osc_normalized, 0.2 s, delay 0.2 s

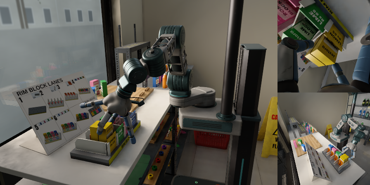R 395 516 1007, 50 0 -86, 2 100 1, 72, tips 0 -45 158, 123 0 139, 0 46 157, -123 0 139. Base. Camera 5 1202 1395, 32 -89 -31, -94 -33 -4

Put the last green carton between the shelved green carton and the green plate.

[0.039, -0.075, 0.167, 0.002, 0.001, 0.017, 0.10, 0.000, 0.000, 0.000, 0.000, 0.000, 0.000, 0.000, 0.000, 0.000, 0.000, 0.000, 0.000, 0.000, 0.000, 0.000]
